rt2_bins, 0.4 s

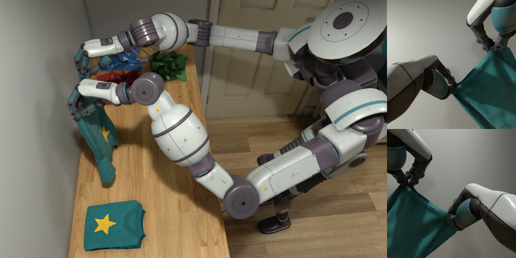R 964 -149 1264, 57 0 -82, 82 13 56, 0, tips 21 46 153, 29 63 155, 7 61 154. L 977 29 1264, 57 0 -82, -78 29 -55, 0, tips 21 -50 153, 32 -63 154, 4 -59 153. Base. Camera 801 720 2019, -17 -59 -79, -98 20 5

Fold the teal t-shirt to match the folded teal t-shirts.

0 149 128 117 128 128 128 255 128 128 128 128 128 128 128 128 128 149 128 119 126 127 128 254 128 128 128 128 128 128 128 128 128 128 128 128
